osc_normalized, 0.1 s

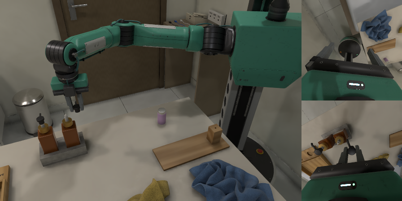R 505 -732 225, -1 1 -100, -33 94 2, 24. L 572 45 374, 0 0 -100, 0 -100 0, 110. Base. Camera 1118 -375 740, -79 -12 -60, -14 99 -1

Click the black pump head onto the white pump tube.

[0.010, -0.083, 0.005, 0.000, 0.000, 0.000, 0.77, 0.000, 0.000, 0.000, 0.000, 0.000, 0.000, -1.00, 0.000, 0.000, 0.000]
